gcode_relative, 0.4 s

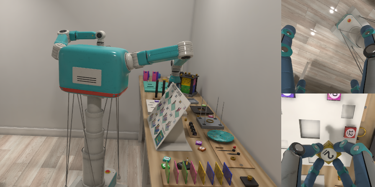R 257 -510 136, 1 1 -100, -45 -89 -1, 27, tips 0 -20 122, 21 0 123, 0 20 123, -19 0 123. L 378 109 278, 0 0 -100, -5 -100 0, 126, tips 0 73 123, 73 0 123, 0 -73 123, -73 0 123. Base. Camera -1600 -657 665, 94 20 -29, 22 -97 6

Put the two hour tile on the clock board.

T1 G91 G1 X-72.3 Y-36.9 Z-44.3 A-0.4 B-0.2 C32.5 S12.1
